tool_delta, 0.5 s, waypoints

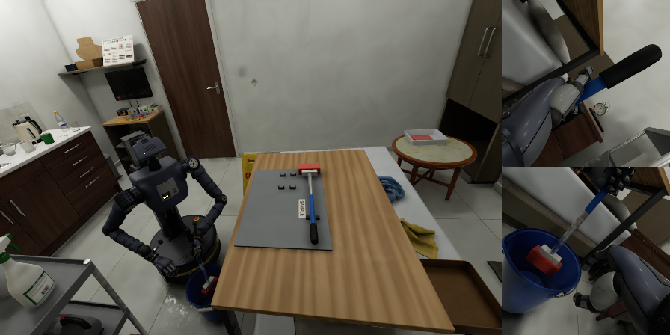R -647 1196 876, 34 92 -21, 85 -39 -36, 44, tips 15 17 124, 21 76 126, 3 76 125, -13 77 122, -27 79 109. L -494 985 824, -47 -28 -84, -88 10 46, 0, tips 64 -97 78, 22 -39 61, 6 -39 52, -12 -37 47, -28 -35 52. Base. Camera 1583, -7 51 86, 99 14 0

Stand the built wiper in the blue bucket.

R500500500500500500501t500500500i500500500m500500500r500499500l500500500 L381513464500499500500t500501501i500498497m500495500r500497499l500498497 B500500500
